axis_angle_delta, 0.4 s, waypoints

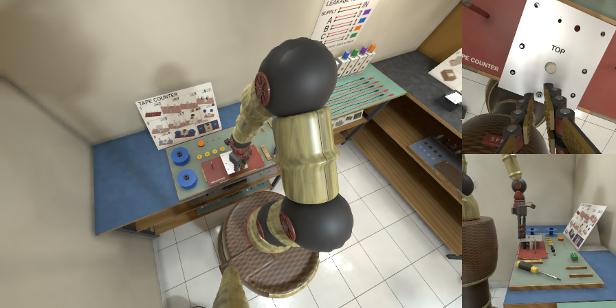R 349 -53 900, 0 0 -100, 30 -95 0, 14. Camera 33 160 1728, 43 -23 -87, -47 -88 0

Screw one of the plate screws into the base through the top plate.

position: 0.4 -0.3 0.2; rotation: 0.00 0.00 1.00 55.0
